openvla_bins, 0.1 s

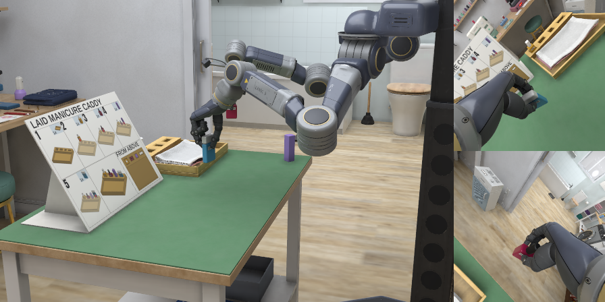R 16 -167 2122, 1 95 30, 1 -30 95, 19, tips 15 28 124, 24 63 125, 6 63 125, -10 42 56, -22 42 51. L -53 -22 1646, 0 96 27, 86 13 -49, 11, tips 15 -33 124, 24 -59 125, 7 -59 125, -10 -43 56, -22 -42 51. Base. Camera 556, -1 -96 -27

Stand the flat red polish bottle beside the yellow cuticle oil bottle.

128 128 128 128 128 128 13 128 128 128 128 128 128 128 128 128 128 128 128 128 128 128 128 128 128 128 128 128 0 128 128 128 128 128 128 128 128 128 128 128 128 128 128 128 130 113 135
